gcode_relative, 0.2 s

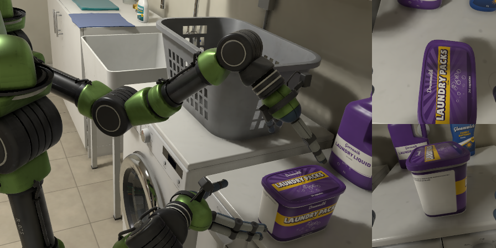R 485 -370 934, 98 -1 -19, -3 -100 -7, 126, tips 0 -75 146, 12 74 147, -12 74 147. L 620 -351 1065, 57 -2 -82, 0 -100 3, 126, tips 0 75 145, 12 -74 147, -12 -74 147. Camera 70 -858 1455, 42 77 -47, 90 -44 9

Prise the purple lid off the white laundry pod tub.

T2 G91 G1 X1.2 Y-15.6 Z1.7 A0.5 B-0.5 C0.0 S126.1
